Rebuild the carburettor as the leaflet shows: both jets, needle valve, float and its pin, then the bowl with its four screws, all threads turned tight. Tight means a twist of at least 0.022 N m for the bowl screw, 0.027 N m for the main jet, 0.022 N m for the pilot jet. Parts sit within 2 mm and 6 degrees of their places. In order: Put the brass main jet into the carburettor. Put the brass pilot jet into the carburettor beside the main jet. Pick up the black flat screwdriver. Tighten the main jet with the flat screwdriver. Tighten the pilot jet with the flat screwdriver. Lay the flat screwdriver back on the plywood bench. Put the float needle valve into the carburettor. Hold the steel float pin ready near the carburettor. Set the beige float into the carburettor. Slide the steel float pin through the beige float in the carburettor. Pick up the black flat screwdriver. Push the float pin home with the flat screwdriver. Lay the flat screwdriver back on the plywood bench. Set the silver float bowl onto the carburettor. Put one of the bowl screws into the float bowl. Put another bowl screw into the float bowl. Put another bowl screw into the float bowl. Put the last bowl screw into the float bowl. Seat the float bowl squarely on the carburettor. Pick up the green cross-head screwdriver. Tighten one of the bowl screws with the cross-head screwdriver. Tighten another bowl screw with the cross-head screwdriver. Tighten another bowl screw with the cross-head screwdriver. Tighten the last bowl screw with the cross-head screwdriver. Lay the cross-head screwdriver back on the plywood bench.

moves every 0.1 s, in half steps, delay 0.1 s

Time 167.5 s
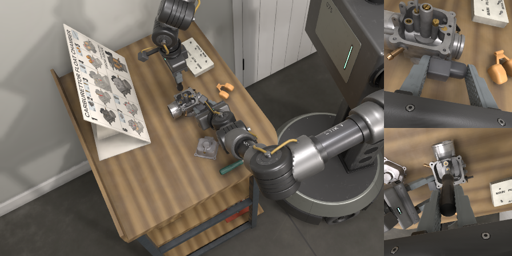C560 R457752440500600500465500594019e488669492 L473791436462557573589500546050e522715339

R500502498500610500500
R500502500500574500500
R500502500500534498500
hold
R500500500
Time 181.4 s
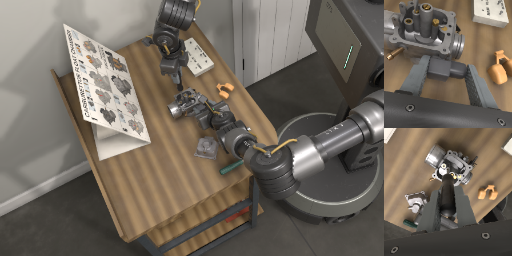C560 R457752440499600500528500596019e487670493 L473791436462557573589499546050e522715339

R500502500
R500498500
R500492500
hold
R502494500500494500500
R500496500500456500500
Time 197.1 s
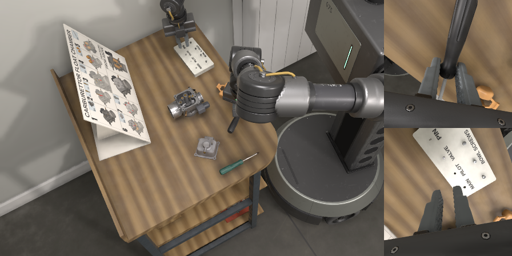C560 R458781498501600499600499499016e489687544 L507793426499600501409498541022e514689375

R495564530502552502500 L507554497
R497532516502528502500 L502542500
L502528500
L500514500
L500504500500500502516
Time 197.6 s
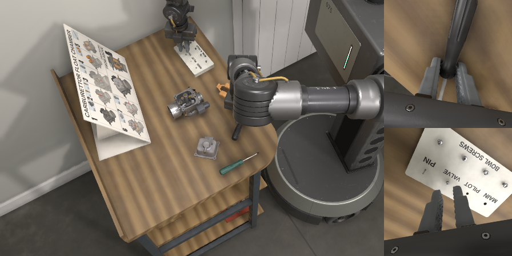C560 R457790502500600500597500474016e489694546 L508802426500600500408501538022e513696377

hold
L500500500500500500500
L500500500
L500496500
L502476500
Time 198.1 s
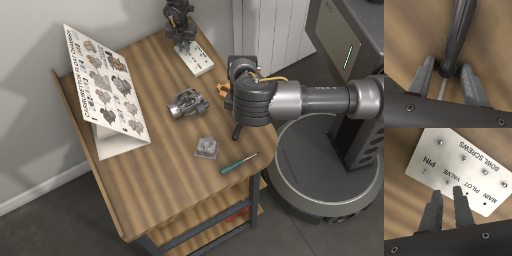C560 R457790502500600500597500475016e489693546 L508802426500600499408500538038e513697377

L500456498
L501444492
L503446482e510452479
L504452464e513452464
L508458443
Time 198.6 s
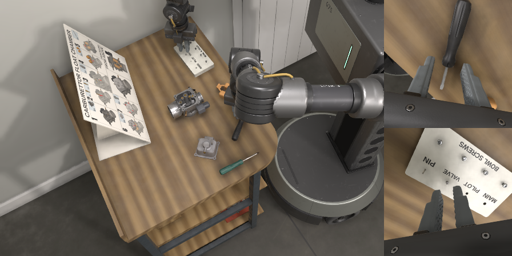C560 R457790502500600500597500475016e489693546 L508791424500600499408500538038e514689374

L512454413
L514444391
L516438377
L518436377e561442385
L518436375e573442387
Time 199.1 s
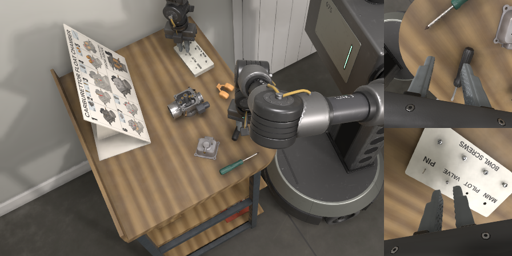C560 R457790502500600500597500475016e489693546 L511777398500600500408500538038e524675347

L516434375e583448391
L517438381e585458397
L515444391e582466415
L512456413e569474435
L507468438
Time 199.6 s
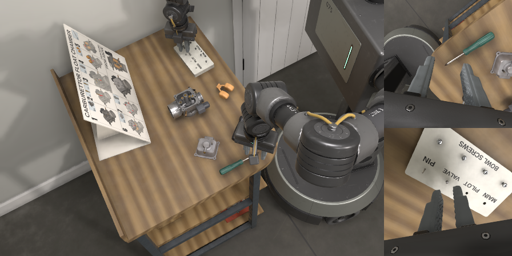C560 R457790502500600500597500475016e489693546 L514764372500600500408500538038e540666327

L504482468
L500494488
hold
hold
hold
